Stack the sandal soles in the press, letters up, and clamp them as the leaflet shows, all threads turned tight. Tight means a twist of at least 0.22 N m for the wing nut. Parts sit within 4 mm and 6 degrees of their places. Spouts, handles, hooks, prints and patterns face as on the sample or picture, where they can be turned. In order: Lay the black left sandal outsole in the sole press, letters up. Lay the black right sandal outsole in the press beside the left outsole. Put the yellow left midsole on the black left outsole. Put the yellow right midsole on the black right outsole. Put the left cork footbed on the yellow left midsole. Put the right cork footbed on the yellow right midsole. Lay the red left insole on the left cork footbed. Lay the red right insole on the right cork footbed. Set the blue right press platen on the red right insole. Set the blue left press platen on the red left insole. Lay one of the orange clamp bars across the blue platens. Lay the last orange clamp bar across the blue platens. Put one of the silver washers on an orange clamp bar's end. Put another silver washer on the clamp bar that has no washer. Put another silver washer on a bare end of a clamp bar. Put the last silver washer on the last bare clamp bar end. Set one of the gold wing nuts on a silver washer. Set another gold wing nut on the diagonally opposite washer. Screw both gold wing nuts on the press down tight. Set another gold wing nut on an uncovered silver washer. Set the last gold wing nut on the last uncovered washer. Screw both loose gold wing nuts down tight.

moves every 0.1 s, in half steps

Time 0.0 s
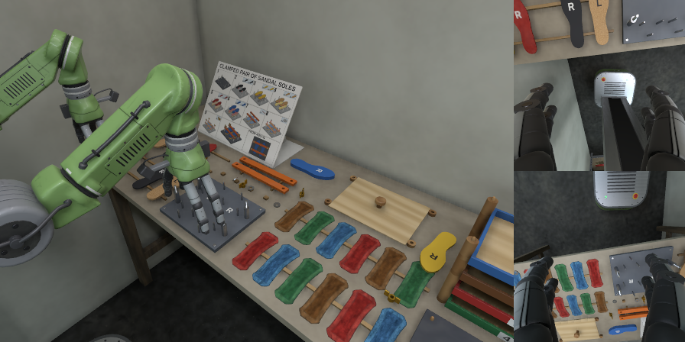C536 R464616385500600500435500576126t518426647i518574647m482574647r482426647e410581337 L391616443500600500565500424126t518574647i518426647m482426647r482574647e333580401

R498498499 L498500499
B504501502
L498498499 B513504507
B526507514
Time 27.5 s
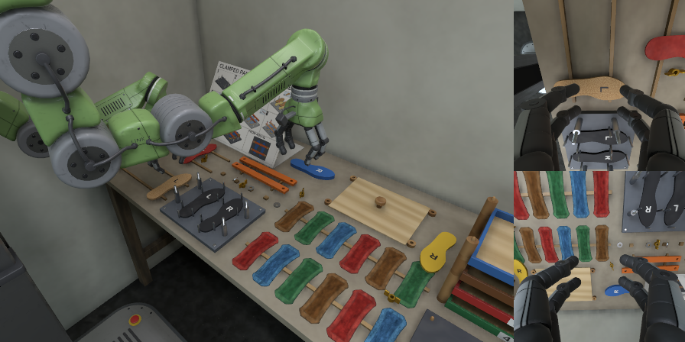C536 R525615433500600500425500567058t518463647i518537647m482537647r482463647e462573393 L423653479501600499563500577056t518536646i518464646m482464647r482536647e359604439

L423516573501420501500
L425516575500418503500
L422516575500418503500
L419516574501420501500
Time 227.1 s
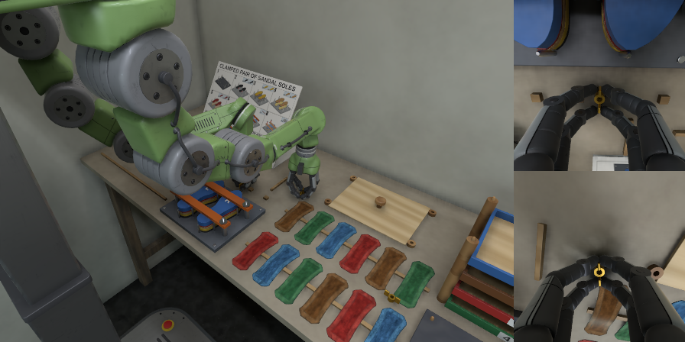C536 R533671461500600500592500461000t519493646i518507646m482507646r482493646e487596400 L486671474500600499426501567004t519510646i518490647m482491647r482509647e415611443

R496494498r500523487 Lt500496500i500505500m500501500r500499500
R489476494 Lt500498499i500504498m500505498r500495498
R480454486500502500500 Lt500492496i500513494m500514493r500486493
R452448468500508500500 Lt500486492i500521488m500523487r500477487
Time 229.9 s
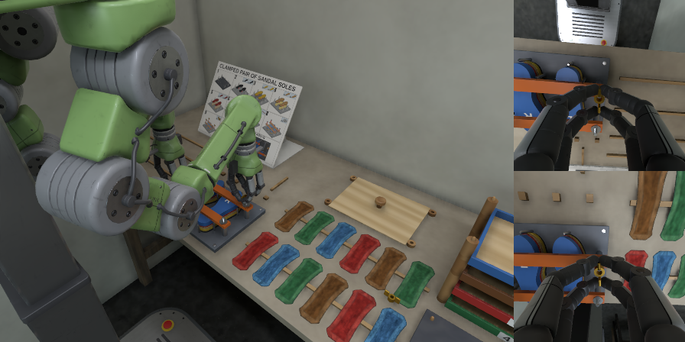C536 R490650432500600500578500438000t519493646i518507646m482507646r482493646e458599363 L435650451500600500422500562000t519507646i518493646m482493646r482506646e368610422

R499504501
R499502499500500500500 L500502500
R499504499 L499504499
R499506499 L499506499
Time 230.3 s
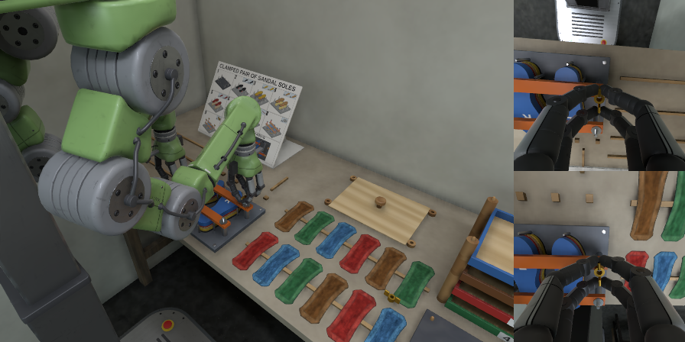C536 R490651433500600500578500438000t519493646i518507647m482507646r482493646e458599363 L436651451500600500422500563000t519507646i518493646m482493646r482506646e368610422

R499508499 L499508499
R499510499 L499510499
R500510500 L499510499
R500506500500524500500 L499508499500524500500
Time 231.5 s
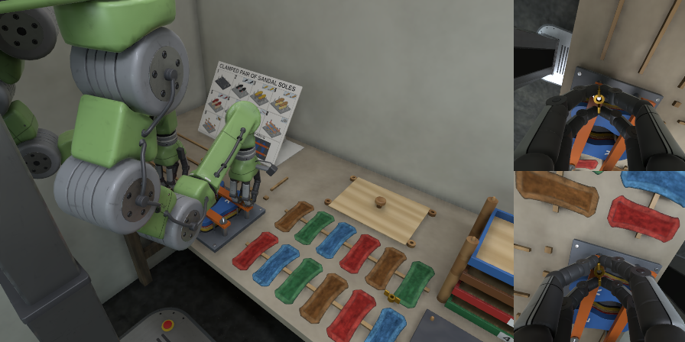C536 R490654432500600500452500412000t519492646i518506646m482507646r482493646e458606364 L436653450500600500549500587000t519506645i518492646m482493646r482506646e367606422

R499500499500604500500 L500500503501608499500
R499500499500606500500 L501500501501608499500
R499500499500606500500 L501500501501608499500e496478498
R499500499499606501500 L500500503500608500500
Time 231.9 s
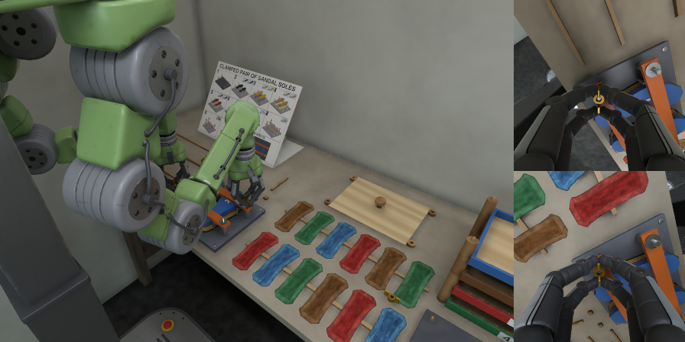C536 R490654432501600500404501472000t519492646i518506646m482507646r482493646e458609364 L436654450500600500597500525000t519506645i518492646m482493646r482506646e366602421

R499500499499606501500 L501500501500608500500e499490499
R497500500500606500500e501510501 L501500501501608499500e499500499
R497500500500604500500e499500499 L503500503500608497500m501523488r501478488e499504499
R497500500500604500500 L503500503499584499500
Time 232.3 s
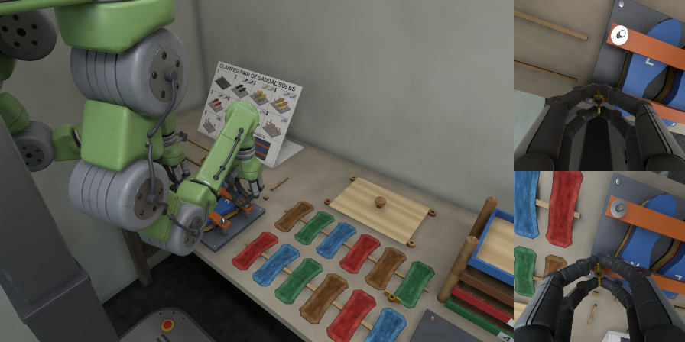C536 R489654432500600500413501548000t519492646i518506646m482507646r482493646e459611365 L435654450500600500586500449000t519506645i518492646m482493646r482506646e365601421

R499500499500606500500 L504500502500542500500
R500500500501582501500
R499500499501540501500
R499500499
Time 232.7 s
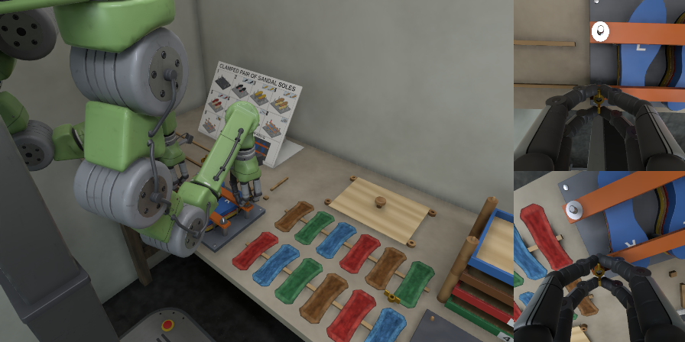C536 R489654432500600500452500588000t519492646i518506646m482507646r482493646e459613365 L435654450499600500575500434000t519506645i518492646m482493646r482506646e365601421

hold
hold
R500482500500488500500t500508496i500488494m500488494r500512494 L505482503500488497500t500493497i500513495m500512495r500488495
R500466500500470500500t500499500i500499500m500499500r500501500 L504466504500468497500t500499500i500501500m500501500r500499500
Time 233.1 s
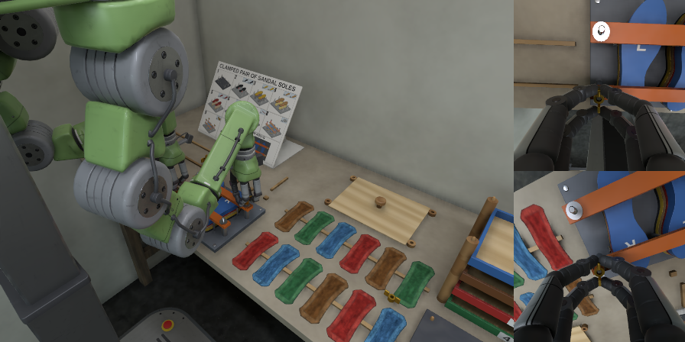C536 R489653432500600500450500587000t519493646i518507647m482508647r482493646e459612365 L435653450500600499577500436000t519507646i518492646m482493647r482507646e365601421

R500462500500434500500i500500499m500501500r500499500 L505462503501432499500t500500499i500499500m500499500r500501500
R499470499500400500500t500498500i500501500m500502500r500499500 L503470500501400499500t500501499i500498499m500500499r500501499
R497490497500386500500t500496500i500506500m500505500r500495500 L497490497500386500500t500504500i500496500m500497499r500505500
R499498499500384500500t500495500i500507500m500506500r500494500 L500498500499384501500t500506501i500495500m500494500r500507500
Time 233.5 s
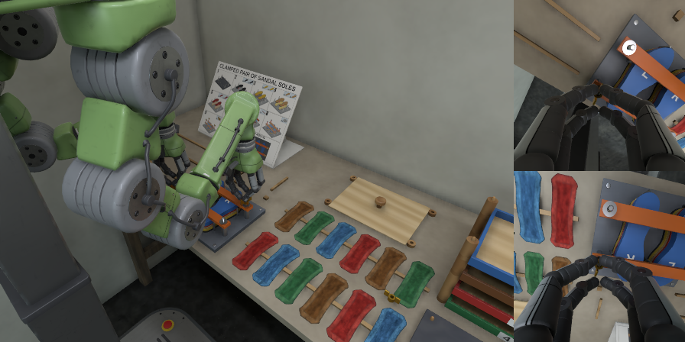C536 R490648432500600500408500540002t519490646i518508646m482509646r482491647e459607366 L436648450501600500600499496002t519508645i518490646m482491646r482508646e366602421

R500502500500382500500i500506500 L500500500499384501500t500506501
R500502500500384500500 L500500500500384500500i500497500
R500500500500384500500t500499500m500502500r500498500 L500500500501384501500
R499498499500384500500 L499498499499384501500
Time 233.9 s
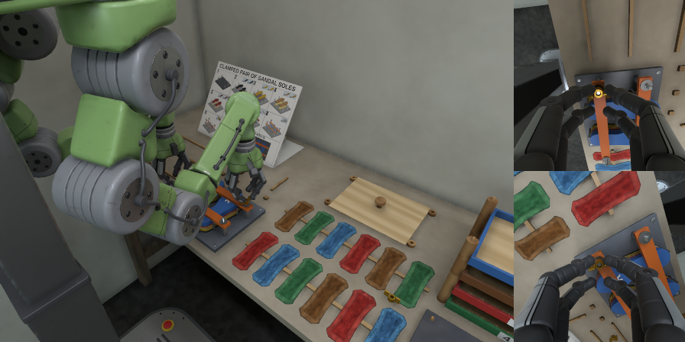C536 R490648433500600499411500455012t519486646i518514646m482514646r482486647e459604365 L436648451500600500568500574012t519514646i518486646m482486647r482514646e367606422

R499498499500384500500 L499498499500384500500
R499498499500384500500e499492499 L499500499500384500500e501504501
R499500499500384500500 L500500497499384501500e500496500
R500500500501384501500 L499502499499384501500
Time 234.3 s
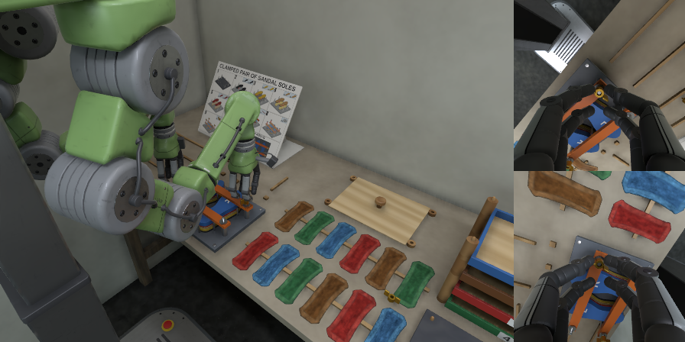C536 R490648433500600499477499403012t519486646i518514647m482515646r482486647e458601364 L436648451500600500487500599012t519514646i518486646m482486647r482514646e368608422

R499506499501384501500e499492499 L500506500500384500500e500508500
R499512499500400500500 L500512500500400500500
R500520500501482499500 L499520499500482500500
R500526500501570499500 L499524499500570500500
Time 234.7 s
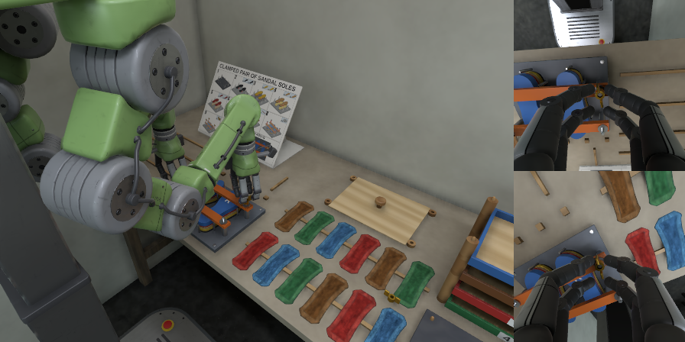C536 R490651433500600500533500405012t519486646i518514647m482515646r482486647e458600364 L436651451500600500436500577012t519514646i518486646m482486647r482514646e368610422

R499518499500612500500 L499518499500612500500
R499506499500618500500 L499508499500618500500
R499500499500620500500t499501500m500498500 L499502499501620499500i500501500
R499500499500620500500 L499500499501620499500i500502500
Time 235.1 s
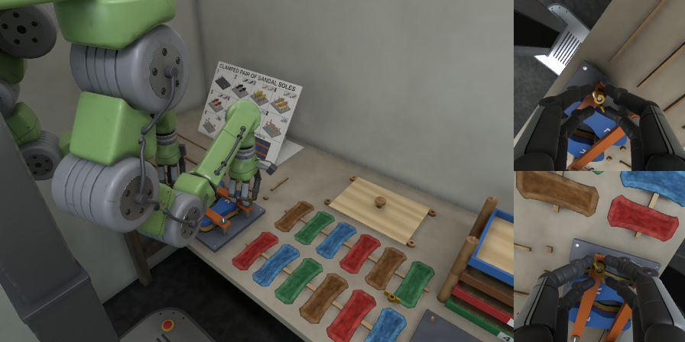C536 R490653433500600500450500413014t519484647i518514647m482516647r482485647e458605364 L436653451500600500516500599015t519514646i518484647m482486647r482515647e367608422

R499500499500620500500m500497500 L499500499500620500500
R499500499500620500500t500502500m500497499 L500498500500620500500i500503500r500498500
R499500499500620500500 L500498500500620500500i500504499
R500500500500620500500t500503500m500497499 L500500500500620500500
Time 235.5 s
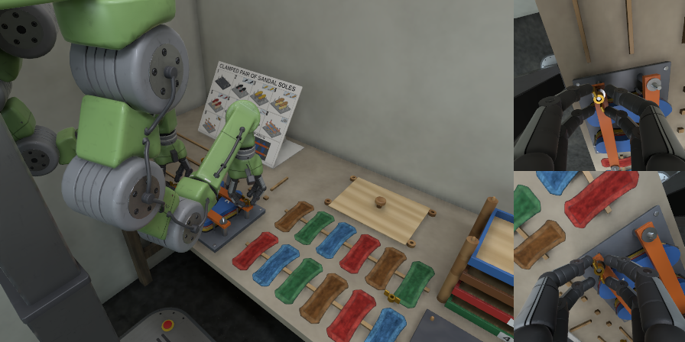C536 R489653432500600500401500485015t518484647i518514647m482515647r482485647e458608364 L436653450500600500587500549016t519514646i518483648m482486647r482515647e366604421

R500500500500620500500t500503499 L500500500500620497500i500505499r500498500
R499500499500620500500t500503499 L500500500500620497500i500506499
R499500499500620500500t500503499m500497499 L500500500500620500500
R500500500500620500500t500503499 L500500500500620500500i500506498e500498500
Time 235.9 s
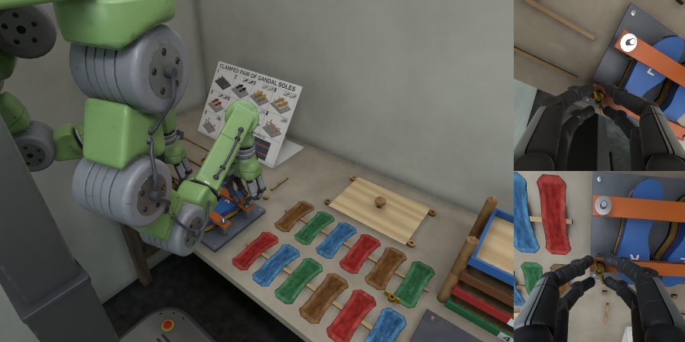C536 R489653432500600500427500568014t518485647i518514647m482515647r482485647e459612365 L436653451500600500593500462014t519514646i518485647m482486647r482514647e366601421

R500500500500618500500m500497499 L499500499500618500500r500500499
R500496500500602500500 L499496499500602500500
R500480500500520500500 L500480497500520500500e504506502
R500466500500432500500 L501464499500432500500i500504498
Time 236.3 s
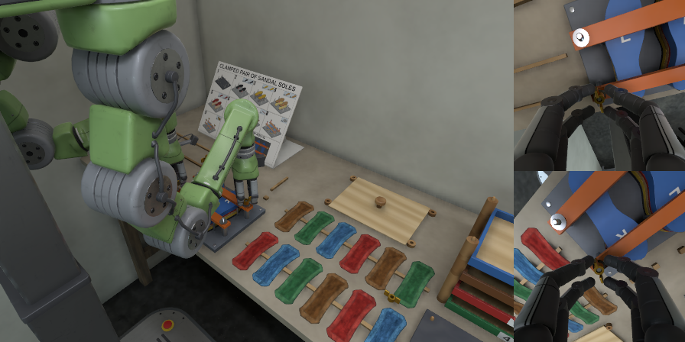C536 R490651433500600500476500597013t518486647i518514647m482513646r482485647e459614366 L436652451500600500556500417012t519514646i518486647m482486647r482515646e366601421

R499474499500390500500m500499500 L501472499500390500500
R497490497500380500500t500499500m500502500 L499492499500380500500i500499500
R499498499500380500500 L499498499500380500500i500497501
R500500500500380500500t500498500 L499500499500380500500i500496501
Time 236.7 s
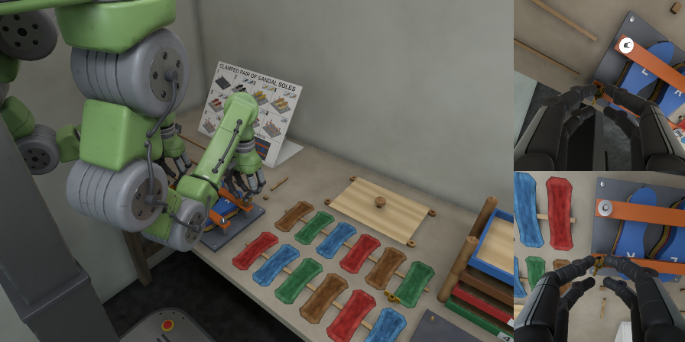C536 R489648433500600500411500546012t518487646i518514647m482513646r482485647e459609366 L436648451500600500599500488010t519514646i518488646m482486647r482514646e367604422

R500500500500380500500 L499500499500380500500
R499498499500380500500 L499500499500380500500
R499498499500380500500 L500500500499380501500
R499500499500382500500 L500500500499380501500e504504502
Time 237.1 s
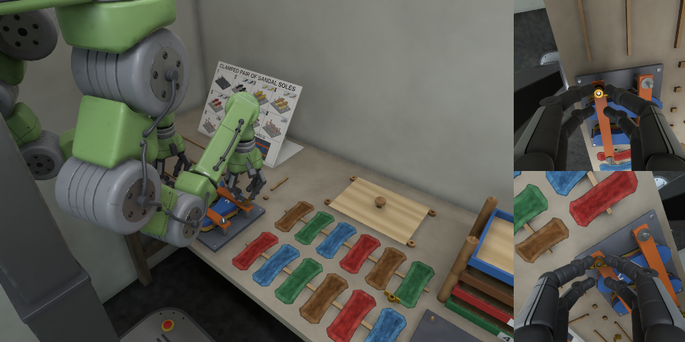C536 R489648433500600500409500459013t518485646i518514647m482514646r482485647e459605365 L436648451500600500571500571013t519514646i518486646m482486647r482514646e368609422

R500500497500382500500e499488496 L499498499500382500500e500496500
R499498499500380500500e499500499 L500498497500382500500e500496500
R499500499500380500500 L499500499500380500500
R500500500500380500500e499496499 L500500500500380500500e501502501
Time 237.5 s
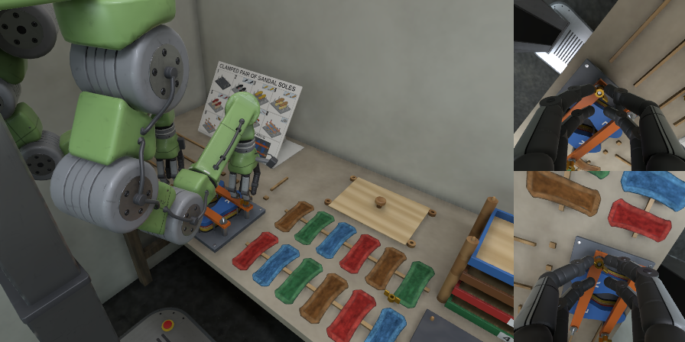C536 R489648433500600500475500403013t518485646i518514647m482514646r482485647e459603365 L436648451501600500489500599013t519514646i518485646m482486647r482514646e368609422

R500504500500380500500 L499506499499380501500
R499508499500388500500 L499510499499388501500
R500508497500430500500 L500508500500430500500
hold
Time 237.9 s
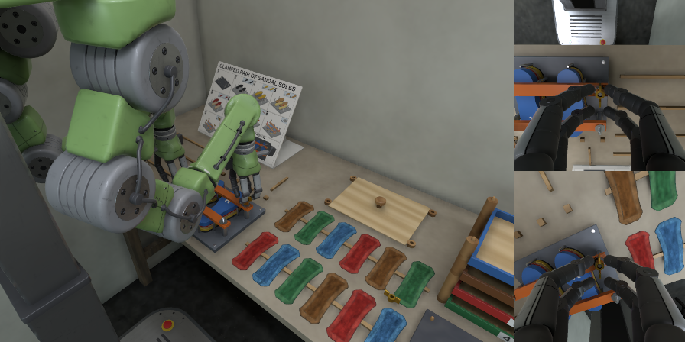C536 R490650433500600499547499412013t518485646i518514647m482514646r482485647e458601364 L436649451500600500425500566013t519514646i518485646m482486647r482514646e369611422

L499500499500496500500
hold
hold
R499512499500548500500 L499512499500550500500
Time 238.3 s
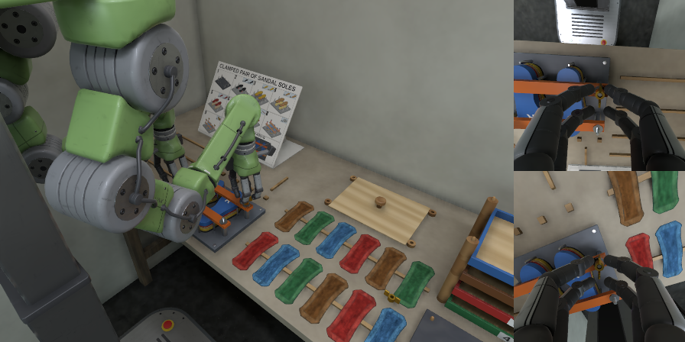C536 R490650433500600499548499412013t518485646i518514647m482514646r482485647e458601364 L436650451500600500424500564013t519514646i518485646m482486647r482514646e368611422

R499524499501598499500 L500524500500600500500
R500518500501618499500 L500518500501618499500
R500506500500620500500 L499506499501620499500
R499500499500620500500m500499500 L499502499500620500500i500502500r500499500
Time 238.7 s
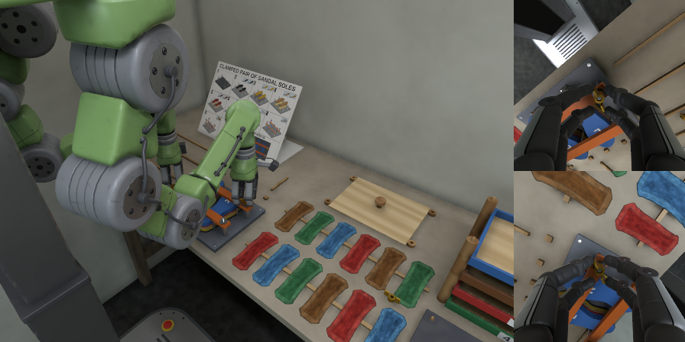C536 R490653433500600500471500404014t518484647i518514647m482516646r482485647e458606364 L436653451500600500494500600015t519514646i518483647m482486647r482515646e367609422

R499500499500620500500 L499500499500620500500
R500500500500620500500t500502500m500498500 L499500499500620500500i500503500
R499500499500620500500 L499500499500620500500i500504499r500499500
R499500499500620500500t500503500m500497500 L499500501501620499500i500505499
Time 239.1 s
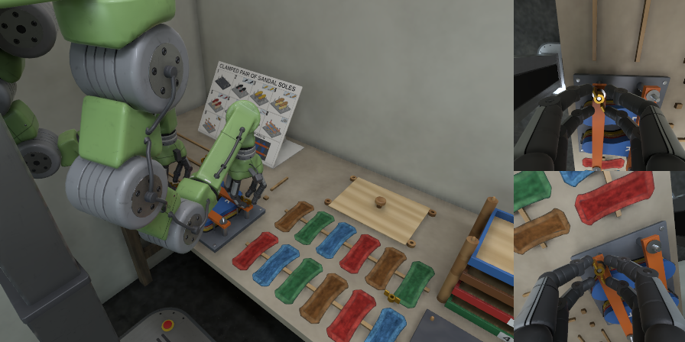C536 R490653432500600500407500463014t518484647i518514647m482516647r482485647e459610365 L436653450500600500574501567016t519514646i518483647m482486647r482515647e367606421

R499500501500620500500 L500500500500620497500r500498500
R500500500500620500500m500497500 L500500500500620500500i500506499
R499502499500620500500t500503499 L500500500500620500500
R499502499500620500500 L500500500501620499500i500506498r500499500
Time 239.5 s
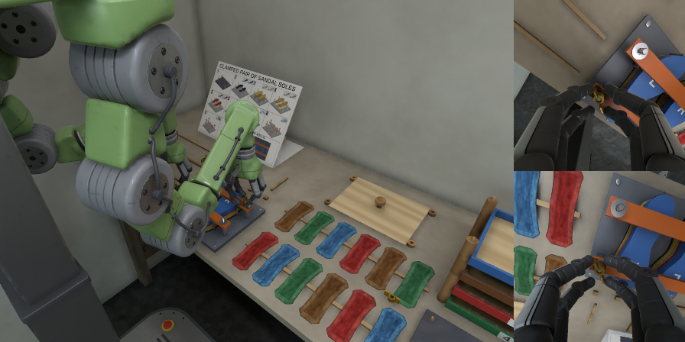C536 R490653432500600500413500550014t518485647i518514647m482515647r482485647e459613365 L436653451500600500599500484014t519514646i518485647m482486647r482514647e366603421

R500500500500620500500m500497499 L500500500499620499500
R500500500500620500500e503506503 L500498500500620500500e499492499
R500496500500604500500 L501496499501602499500
R499480499500520500500t501503499 L500480497500520500500
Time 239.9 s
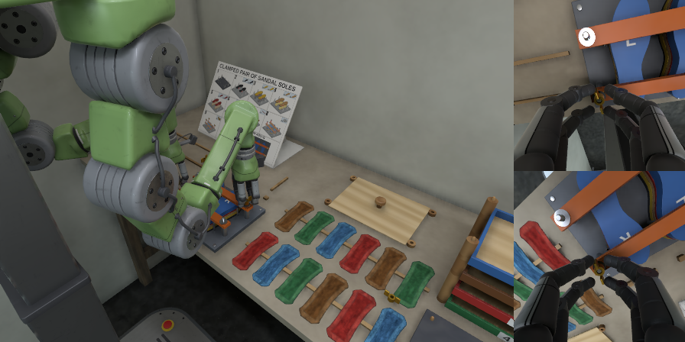C536 R490653433500600500480500598013t518485647i518514647m482514647r482485647e459614366 L436653451500600500553500415012t519514646i518486647m482486647r482515647e365600421

R500466500500430500500m500498499 L499466499500432500500
R499474499500388500500m500499499 L499472499500388500500
R499490499500380500500t500499500m500501500 L500490497500380500500i500499500r500500499
R499498499500380500500t499498500m500502500 L499498499500380500500i500497501
